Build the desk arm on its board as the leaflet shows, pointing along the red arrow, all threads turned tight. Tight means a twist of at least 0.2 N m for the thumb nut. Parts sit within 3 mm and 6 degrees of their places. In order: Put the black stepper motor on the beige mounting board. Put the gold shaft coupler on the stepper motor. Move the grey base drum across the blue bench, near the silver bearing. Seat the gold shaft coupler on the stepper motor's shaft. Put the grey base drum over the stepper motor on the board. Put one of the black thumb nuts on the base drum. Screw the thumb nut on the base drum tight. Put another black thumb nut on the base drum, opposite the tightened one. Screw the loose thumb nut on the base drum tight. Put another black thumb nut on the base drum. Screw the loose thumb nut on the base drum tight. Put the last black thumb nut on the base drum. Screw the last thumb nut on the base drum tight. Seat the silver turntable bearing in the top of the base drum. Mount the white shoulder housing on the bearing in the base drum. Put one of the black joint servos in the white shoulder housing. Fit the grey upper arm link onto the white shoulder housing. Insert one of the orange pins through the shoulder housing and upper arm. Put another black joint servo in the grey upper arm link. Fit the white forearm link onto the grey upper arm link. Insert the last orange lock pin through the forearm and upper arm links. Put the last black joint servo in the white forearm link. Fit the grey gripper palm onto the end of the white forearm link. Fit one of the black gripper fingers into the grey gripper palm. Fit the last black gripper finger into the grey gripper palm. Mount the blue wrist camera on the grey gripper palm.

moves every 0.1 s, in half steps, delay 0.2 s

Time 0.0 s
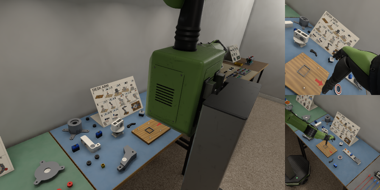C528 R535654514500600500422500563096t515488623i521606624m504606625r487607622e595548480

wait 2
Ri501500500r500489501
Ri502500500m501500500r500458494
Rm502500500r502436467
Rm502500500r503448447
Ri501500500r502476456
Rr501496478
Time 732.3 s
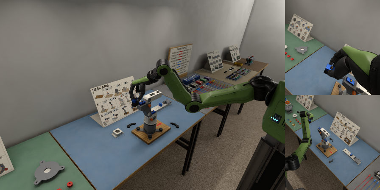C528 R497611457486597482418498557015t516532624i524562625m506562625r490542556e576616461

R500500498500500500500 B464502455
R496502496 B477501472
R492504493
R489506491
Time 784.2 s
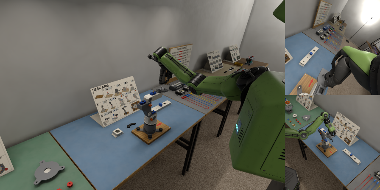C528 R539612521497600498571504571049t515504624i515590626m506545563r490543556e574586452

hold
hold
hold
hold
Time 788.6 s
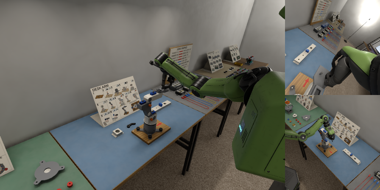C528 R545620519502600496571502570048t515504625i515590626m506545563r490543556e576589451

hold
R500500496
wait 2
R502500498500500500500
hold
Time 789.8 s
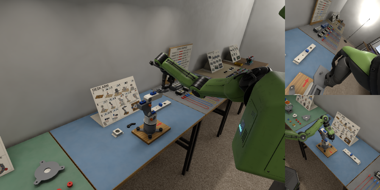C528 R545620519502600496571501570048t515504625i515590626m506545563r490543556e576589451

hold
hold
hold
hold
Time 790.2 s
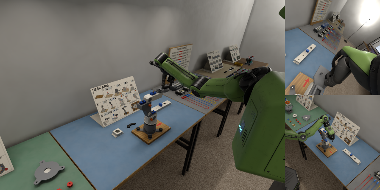C528 R545620519502600496571502570048t515504625i515590626m506545563r490543556e576589451

R498498502500500500500
hold
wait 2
R500504498506506502500
R500504498510508503500t500516499
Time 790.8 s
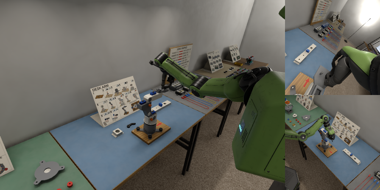C528 R544620519502600496571502570048t515504625i515590626m506545563r490543556e576589451

R502492498508506503500
R502478500
R500480500
hold
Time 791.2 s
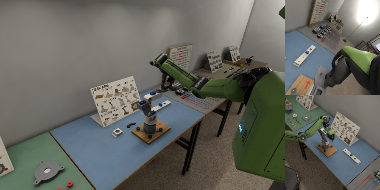C528 R544620519500600500574500567048t515504624i515590626m506545563r490543556e577590451

hold
hold
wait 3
B500500495
B500500484
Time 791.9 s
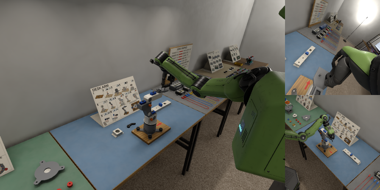C528 R544617519500600500574500567048t515504624i515589626m506545563r490543556e577589451

B500500472
R504498500 B500500471
B500500482
hold
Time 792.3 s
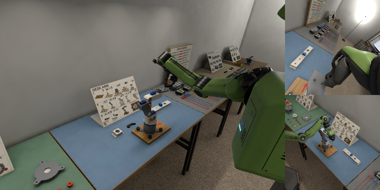C528 R551617521500600500576500564048t515504624i515589626m506545563r490543556e581589452

R494500498
hold
hold
hold
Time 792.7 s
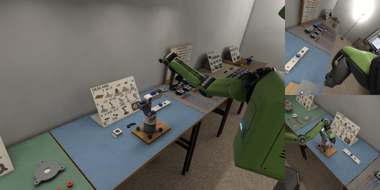C528 R558617523500600500579500562048t515504624i515589626m506545563r490543556e585589452

hold
hold
hold
R484500495502498502500t502517500
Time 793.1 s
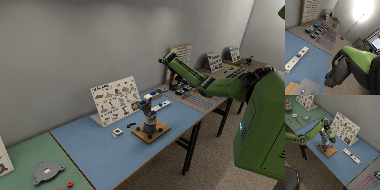C528 R558617523500600500578500562048t515504624i515589626m506545563r490543556e585589452

R471500490502494506500
R457500487501492508500
R449500486503492510500
R453500487503492508500
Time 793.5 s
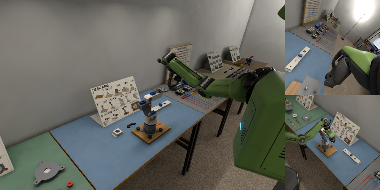C528 R556617522499600501578500563048t515504624i515589626m506545563r490543556e584590452

R463502489502494506500
R480500495502496504500
R492500499
hold
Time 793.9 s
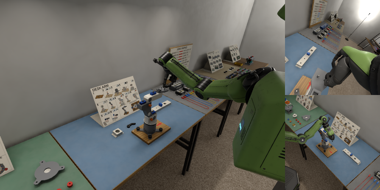C528 R546618519492600502574504567048t516504624i515589626m506545563r490543556e581592450

hold
hold
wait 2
R500500500498500500500t500517500
R500502500496498498500
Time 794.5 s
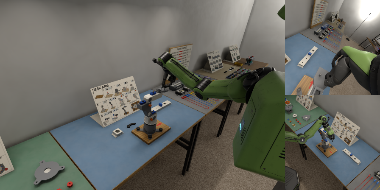C528 R545618519491600503573504568048t516504624i515589626m506545563r490543556e580592450

hold
R500502498
R500502498
R500506500
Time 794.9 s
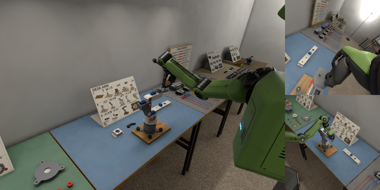C528 R545618519492600501573505569048t515504625i515589626m506545563r490543556e580591450

R500506500
R500508500
R500506498
R500506498
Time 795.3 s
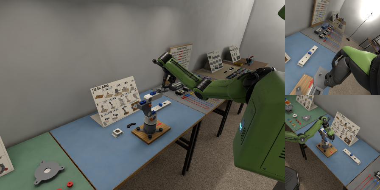C528 R545619519492600501573505569048t515504625i515589626m506545563r490543556e580592450

R498506498
R498508500
R500508500
R500508500
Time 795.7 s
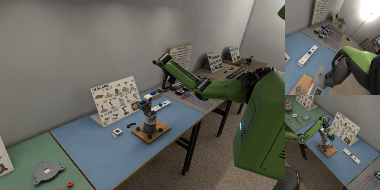C528 R545620519492600501573505569048t515504625i515589626m506545563r490543556e580592450

R500508498
R500508498
R500506500
R500504500
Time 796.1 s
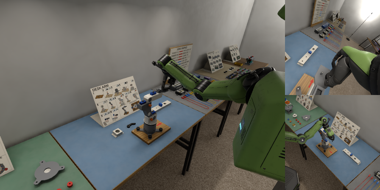C528 R545622519493600501573505569048t515504625i515589626m506545563r490543556e580593449

hold
hold
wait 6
Rt500509500i501491500
Rt499500500i500499500
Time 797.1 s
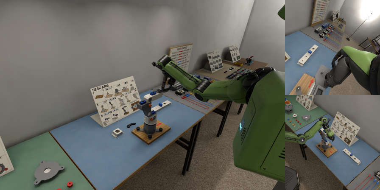C528 R545623519492600501573505568048t515504625i515589626m506545563r490543556e580593449

Rt500498500i500502500
Rt500497500i499503500
Ri500503500
Rt500498500
Ri500499500
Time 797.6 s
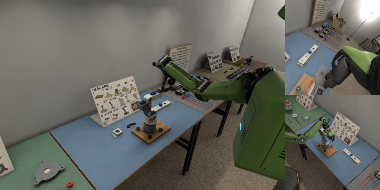C528 R545623519492600501573505569051t515502624i515591626m506545563r490543556e580593449

Ri500499500
R500492500
R500478502500498500500
R498466502t500499500i500501500m500499503r500499503
R498462502502498502500i500502500m500499506r500498506
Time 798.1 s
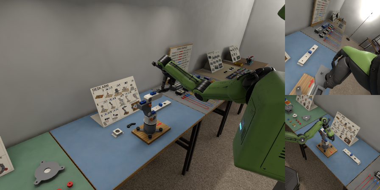C528 R545622519492600501573505569054t515500624i515593626m506545563r490543556e580593449

R490454503504500506500r500497507
R480442503507500511500m500500506r500499506
R472436504509502515500m500500506r500500504
R472438502509502515500r500500503
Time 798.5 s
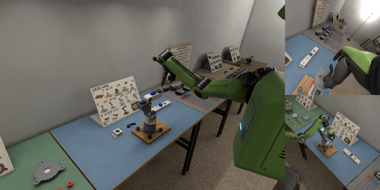C528 R543614520490599503572506569055t515499624i515594626m506544568r490540562e580590451

R480454501507502511500m500500503
R490478499504500506500
hold
R500500502500500500500
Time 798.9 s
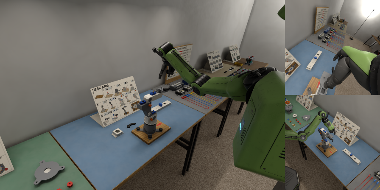C528 R538603520481598509572508569055t515499624i515595626m506544574r490540566e577587452

hold
hold
Rt500504500i500497500
Rt500512500i500489500
hold
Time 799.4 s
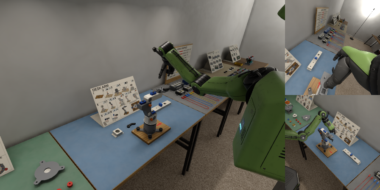C528 R538603521481598509572508569055t515499624i515595626m506544574r490540566e577586452

Rt500511500i500490500
Rt500511500i500490500
Rt500510500i500489500
Rt500509500i500488500
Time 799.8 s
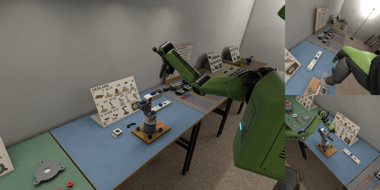C528 R538603521481598509572508569036t515512624i515582626m506544574r490540566e577586452

Rt500508500i500494500
Rt501500500i500496500
Rt501506499i501491498m500500499r500500499
Rt501500500i500497500m500500501r500500501
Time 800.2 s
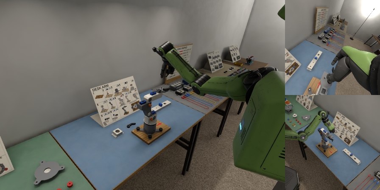C528 R538603521481598509572508569020t515523625i515571626m506544574r490540566e577586452

Rt500507499i500493499m500500499r500500499
Rt499500500i499503500m500500501r500500501
hold
hold
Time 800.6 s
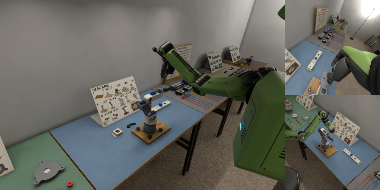C528 R538603521481598509572508569015t516525624i515566625m506544574r490540566e577586452

B502500504
B509500517
B519501535
R490502497 B528501552
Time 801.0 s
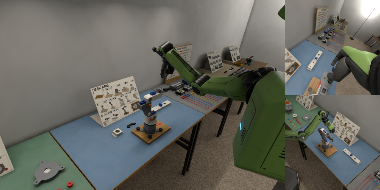C528 R537602521480598509571508569016t515525624i515568625m506544575r490540566e577586452

R482504497 B534502563
B537502568
B536502568
B532502559
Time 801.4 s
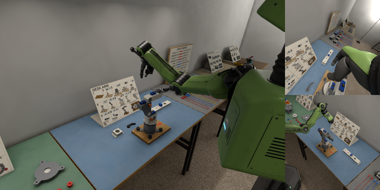C528 R504603515479598506562508578016t515525624i515568625m506544575r490540566e551586452

B525501548
B516501529
R506498502 B507500512
R510496505
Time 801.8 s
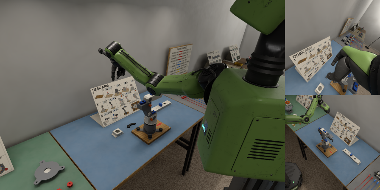C528 R457603499479598502547508588016t515525624i515568625m506544575r490540566e518587446

hold
hold
hold
R494502498
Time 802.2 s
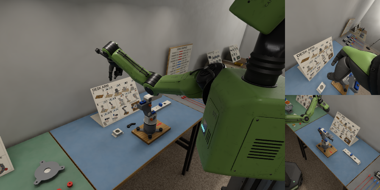C528 R456602498479598502546508588016t515525624i515568625m506544575r490540566e515586445

hold
hold
hold
hold
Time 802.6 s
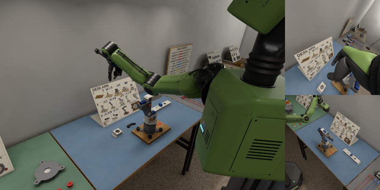C528 R455603498479598502546508588016t515525624i515568625m506544575r490540566e515586445

hold
R498504500
R500512500e500512500
R502522498e500524500
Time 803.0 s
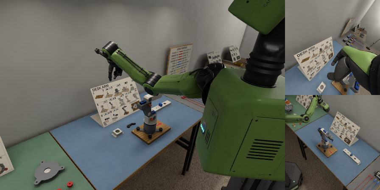C528 R456603498479598502546508588016t515525624i515568625m506544575r490540566e515586445

R500532498e500536500
R500542500e500542500
R500552500e500548500
R500556500e502552498
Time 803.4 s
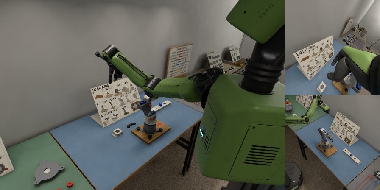C528 R456608498479598502546508588016t515525624i515568625m506544575r490540566e515591445

R500554500e500550498
R500550500e500548500
R500548498e500548500
R500546498e500546500
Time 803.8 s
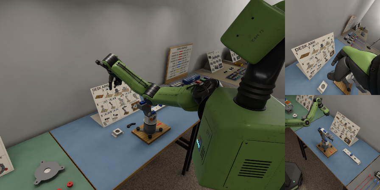C528 R456619498479598502546508588016t515525624i515568625m506544575r490540566e515601445

R500546498e500546500
R502544500e500546500
R502546500e500546500
R500548500e500548500
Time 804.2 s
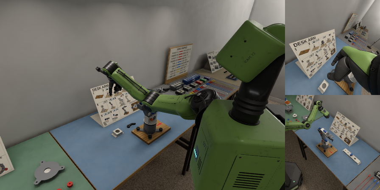C528 R456629498479598502546508588016t515525624i515568625m506544575r490540566e515611445

R500548500e500548500
R500548498e500548500
R500548498e500548500
R500548500e500548500
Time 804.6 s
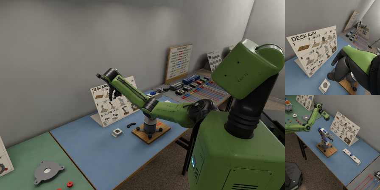C528 R456639498479598502546508588016t515525624i515568625m506544575r490540566e515621445

R500546500e500546500
R502546500e500546500
R502544498e500546500
R500540500e500544500
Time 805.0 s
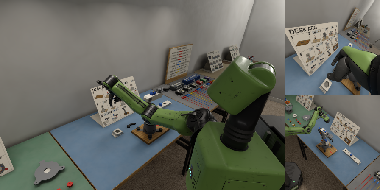C528 R456649498479598502546508588016t515525624i515568625m506544575r490540566e515631445

R500530500e498536502
R500520500e498524502
hold
hold
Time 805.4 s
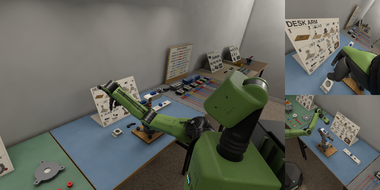C528 R456656498479598502546508588016t515525624i515568625m506544575r490540566e515639445

hold
hold
R501516484507480490500
R502528470511460479500
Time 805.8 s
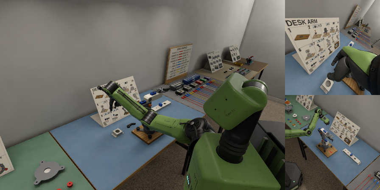C528 R456657498479598502546508588016t515525624i515568625m506544575r490540566e515641445

R507540462514448473500
R511542463514446471500
R514548465514446469500
R520552469514448467500
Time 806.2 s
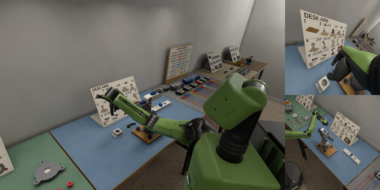C528 R457663493492600506521496598016t515525624i515568625m506544575r490540566e519647445

R528556478514448465500
R533560484515450463500
R538562497515452461500
R541564509515454461500
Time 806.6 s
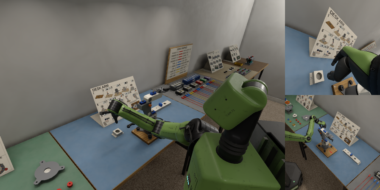C528 R463673487513598518481485597016t515525624i515568625m506544575r490540566e530655445

R538562525515454459500
R535556540515456457500
R530546558515458457500
R525538570515460459500
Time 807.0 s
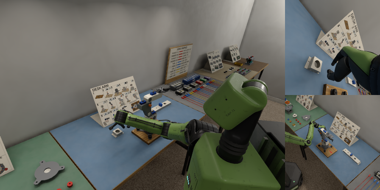C528 R472686491531588535446486583016t515525624i515568625m506544575r490540566e542658446

R519528571513466463500
R516520561510474473500
R508508537507486484500
R503502512502494494500
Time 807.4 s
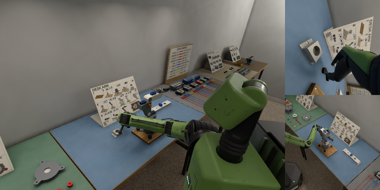C528 R478692506543574552424498565016t515525624i515568625m506544575r490540566e548656449

hold
R500500498
hold
hold
hold
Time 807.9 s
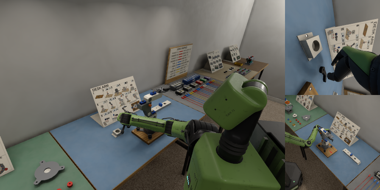C528 R478693509543571556421500561016t515525624i515568625m506544575r490540566e548655449

hold
hold
R498500500
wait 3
R509516513
R518532525500502500500
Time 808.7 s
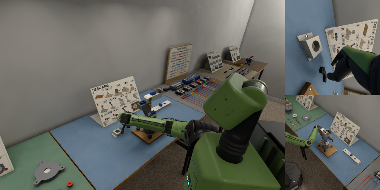C528 R478693509543571556421500561016t515525624i515568625m506544575r490540566e548655449

R524540532
R522538530
R518530523
R515522517
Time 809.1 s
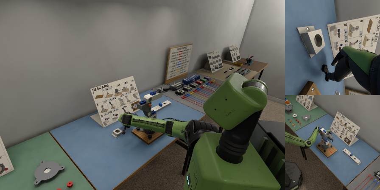C528 R481698513544571555422500562016t515525624i515568625m506544575r490540566e549656449

R507512509
hold
R500500500
Rt501501500
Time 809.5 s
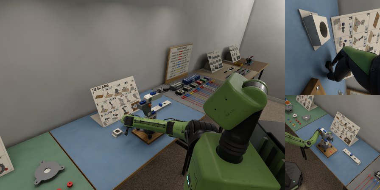C528 R484703517544571555422500562016t515525624i515568625m506544575r490540566e550656449

Rt501505499i501496499m500500499r500500499
Rm500500497r500500497
Ri501498500
Rm500500497r500500497
Rm500500497r500500497
Rt500496501i499505501m500500502r500500503
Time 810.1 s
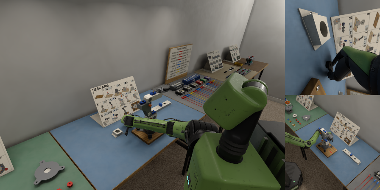C528 R484703517544571555422500562011t515528623i516565624m506544573r490540565e550656449

Rm500500502
Ri498506501
Rm500500502
R500502500500500500500
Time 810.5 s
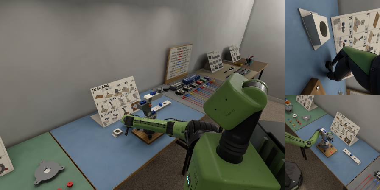C528 R484703517544571555422500562015t515526624i515568625m506544573r490540566e550656449

Rt500498501i500499500
hold
R500500502i501498500
hold
Rt501506500i501494500
R502502498i500494500
